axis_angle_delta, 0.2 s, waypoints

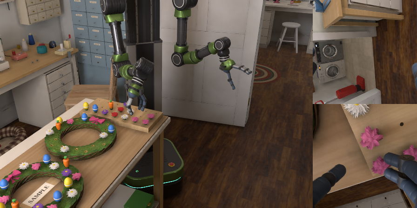R 528 -203 986, 0 0 -100, -53 85 -1, 51, tips 0 -35 145, 12 34 147, -12 34 147. L 459 438 1048, 71 41 -56, -49 -28 -83, 126, tips 0 75 145, 12 -74 147, -12 -74 147. Base. Camera 1951 -511 1795, -85 25 -47, 28 96 0

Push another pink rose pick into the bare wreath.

right position: -2.6 6.6 -0.5; rotation: 0.13 0.07 0.99 2.3; gripper: 5.2; thumb: 0.0 -0.1 0.0; index: 0.0 0.0 0.0; middle: 0.0 0.0 0.0
left position: 0.0 -0.1 0.0
base: 0.0 0.0 0.0
